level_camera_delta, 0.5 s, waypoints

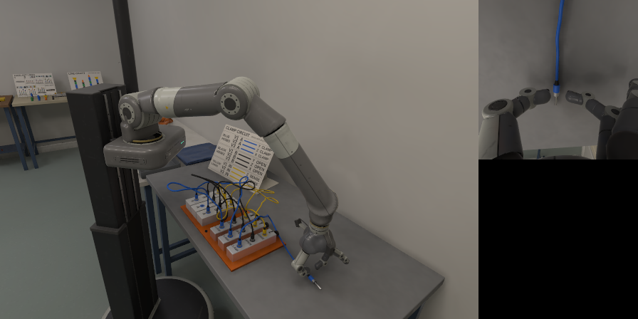R 269 718 693, 2 100 1, 89 -2 45, 25, tips 0 -25 158, 30 125 157, 0 23 160, -30 124 157. Base. Camera 1619, 1 41 91, 100 -3 0

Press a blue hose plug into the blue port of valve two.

R494532509501498499500t500500500i500500501m500500500r500500500 B500500500
